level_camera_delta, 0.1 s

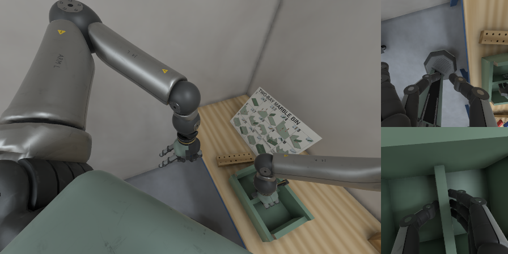R 353 719 169, 39 92 2, 30 -10 -95, 15, tips 0 -18 145, 23 14 147, 0 14 148, -23 15 148. L -13 515 257, 0 100 0, 100 1 8, 16, tips 0 18 145, 23 -103 129, 0 -16 147, -23 -102 129. Base. Camera 774, 0 77 64, 100 0 0

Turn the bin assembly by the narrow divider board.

R500501500500499500500t500500499i500501499m500501499r500501499 L501500501500500500499t500500500i500500501m500500500r500501500 B500500500
